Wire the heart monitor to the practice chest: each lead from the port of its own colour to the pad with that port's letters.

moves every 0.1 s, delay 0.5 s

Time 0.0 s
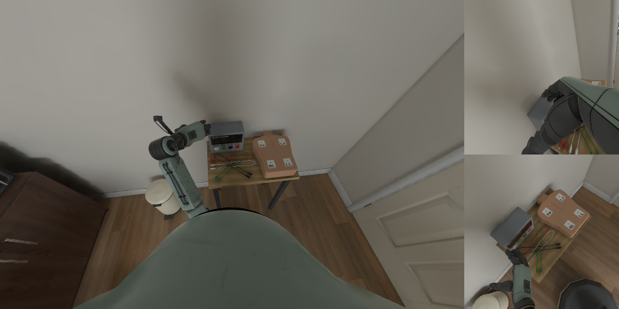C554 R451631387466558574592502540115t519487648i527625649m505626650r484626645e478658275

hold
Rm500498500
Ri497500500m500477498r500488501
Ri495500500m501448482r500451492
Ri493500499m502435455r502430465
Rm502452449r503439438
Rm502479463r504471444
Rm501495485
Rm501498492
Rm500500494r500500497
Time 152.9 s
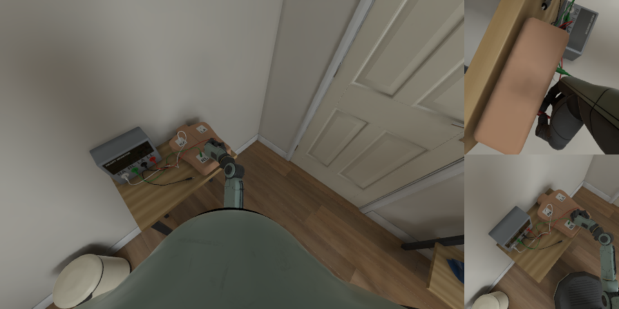C554 R479665390512527595401496514000t519545629i525568632m508554575r486552567e500666250

R500496487m500498509r500499506
R505492479498497497500t502500500i500499499m500499509r500499507
R512486473497494494500t501500500m500500506r500499506
R516483476495492491500t501500500m500500504r500499505
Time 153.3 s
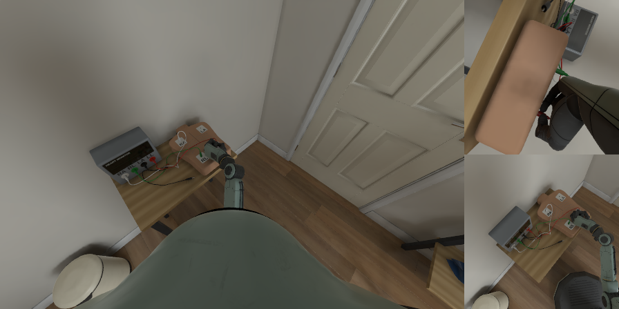C554 R479665389512527595401496514000t519543629i524570632m508554575r486552567e500666249

R516483484494491490500r500499503
R512488490496492492500
R507493494497495495500
R504496497498498497500m500501501
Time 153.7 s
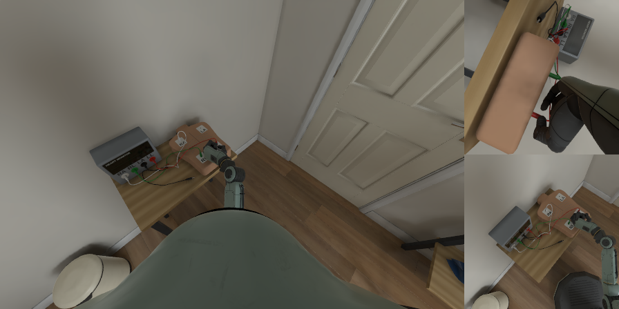C554 R480662383511528595401499512004t521539629i524574631m508552585r486550574e500667244

hold
hold
hold
R500498500
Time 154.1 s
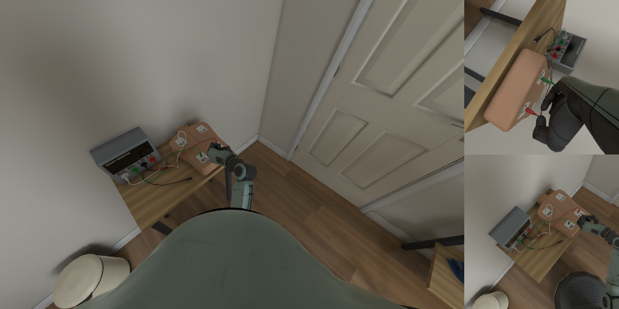C554 R485656375503533594401512499004t522540629i524573630m508552589r486548579e501666247

R500494500e500494500
R500488500e500487499
R500483500e500482499
R500478500e500480500
R500474500e500479502
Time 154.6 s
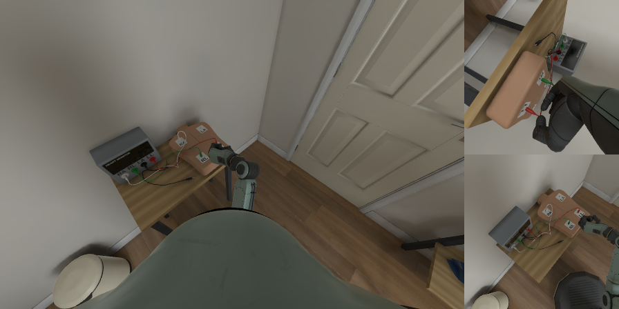C554 R486655374502535594401514497004t522540629i524573630m508553590r486548579e501666248

R500475500e500479502
R500478500e500480500
R500480500e500480500
R500480500e500480500
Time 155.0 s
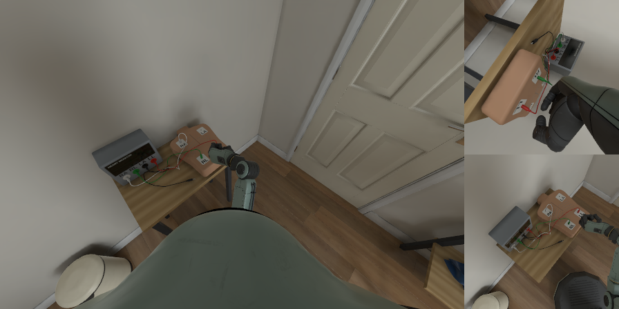C554 R486655374502535594401514497004t522540629i524573630m508553590r486548579e501666248

R500480500e500480500
R500482500e500480499
R500482500e500480499
R500479500e500480500
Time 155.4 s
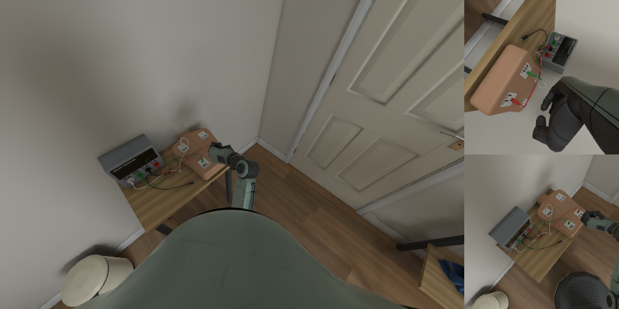C554 R487653374502535594401514497004t522540629i524573630m508553590r486548579e501666249

R500480500e500480500
R500481500e500480499
R500481500e500480499
R500480500e500480500
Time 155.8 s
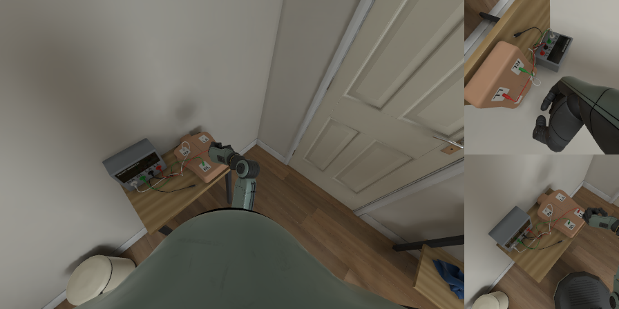C554 R487654374502535594401514497004t522540629i524573630m508553590r486548579e501666249

R500482500e500480499
R500486500e499481496
R500493500e499488497
hold
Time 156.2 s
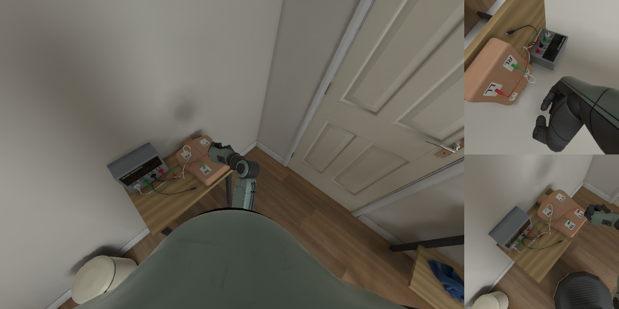C554 R487654374502535594401514497004t522540629i524573630m508553590r486548579e501666249

hold
hold
hold
R488506497499496496500
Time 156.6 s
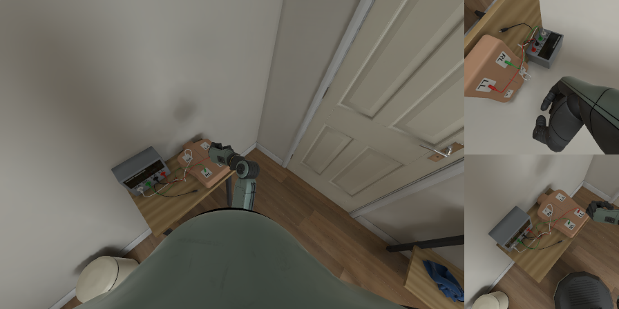C554 R487655374502535594401514497004t522540629i524573630m508553590r486548579e501666249

R474513493497492492500
R461523490496488487500
R453531487494484482500
R452535484493482480500
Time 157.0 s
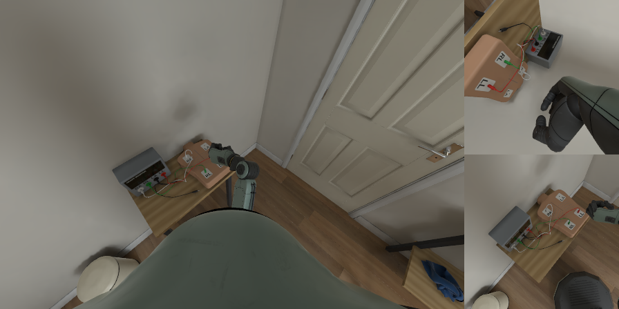C554 R487655374502535594401514497004t522540629i524573630m508553590r486548579e501666248

R454536483493482480500
R459538482493482480500
R463538481493481479500
R467537481492481479500
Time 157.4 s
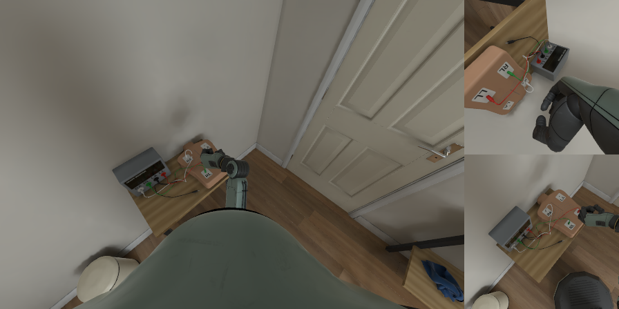C554 R473664370495539592406529482004t522540629i524573630m508553590r486548579e500666249

R472536482492483479500
R476535483493483478500
R480534483492483478500
R484531485492484478500
